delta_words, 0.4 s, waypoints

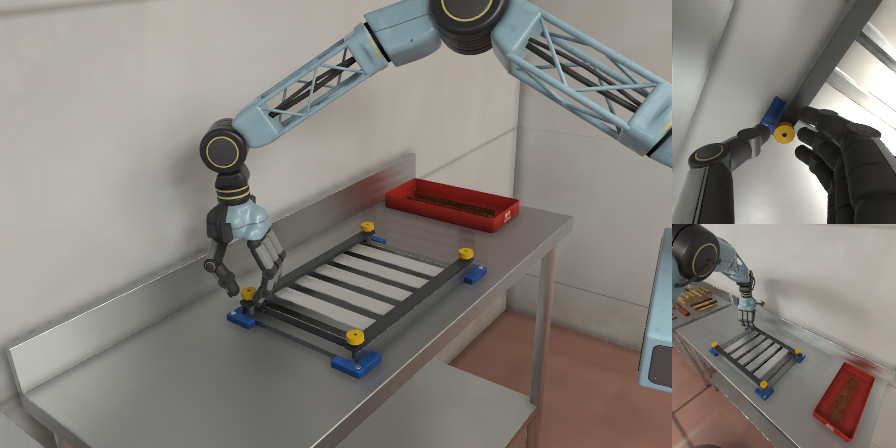R -197 595 1093, 4 100 -1, 98 -4 -19, 36, tips 0 -31 176, 30 28 178, 0 28 178, -30 28 178. Camera 665, -2 40 92, 100 5 0

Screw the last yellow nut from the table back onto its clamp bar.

R down 1 near 1 tipaway 0t500500500i500499500m500500500r500500500
